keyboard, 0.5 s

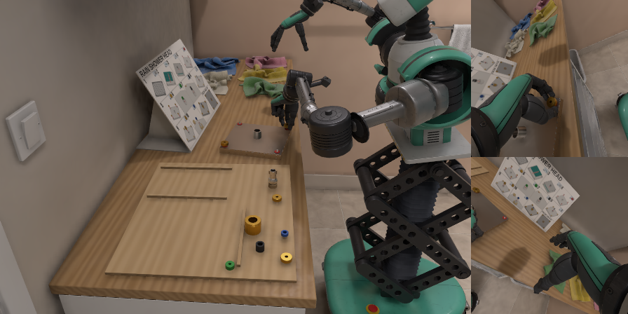R 191 386 1501, 0 100 0, -100 0 10, 96, tips 15 -12 123, 21 106 124, 4 106 125, -13 107 122, -28 104 102. L 163 586 1265, 0 100 0, 29 0 -96, 21, tips 16 -30 124, 24 -66 125, 6 -66 124, -10 -40 61, -21 -41 55. Base. Camera 625, -1 49 87, 100 3 0

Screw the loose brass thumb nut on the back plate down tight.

L> a1 f1 w1 q59 x3 thumb -1 -6 -1 index 0 1 0 middle 0 1 0 ring 0 0 5 little 0 1 4
